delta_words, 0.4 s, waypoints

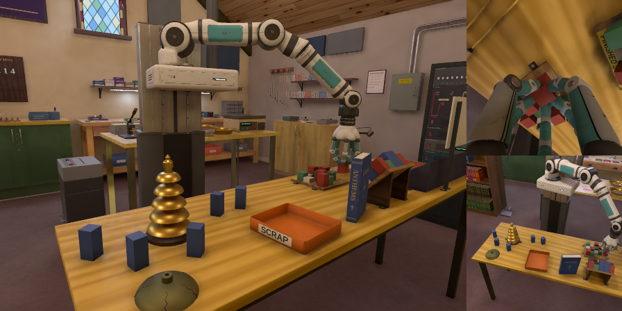R 467 238 1154, 0 100 2, -81 1 -58, 27, tips 0 -24 147, 21 -7 146, 10 17 145, -9 18 146, -21 -7 147. Camera 1055, 0 19 98, 100 -2 0

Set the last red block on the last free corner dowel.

R down 28 tipaway 0 close 15t500526485i472507481m503478491r497476490l530507481
